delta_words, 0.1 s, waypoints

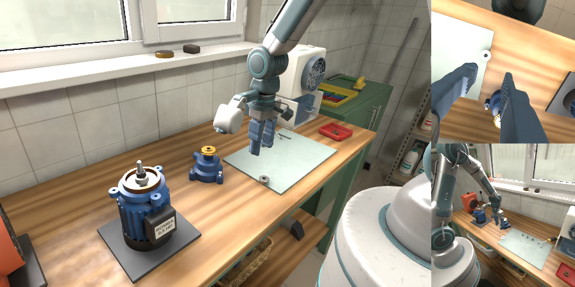R 127 387 638, -1 100 0, -73 -1 -68, 44. Base. Camera 539, 2 50 86, 100 -3 0

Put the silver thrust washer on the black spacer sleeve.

R right 29 down 72 away 20 tipaway 0 B500500500
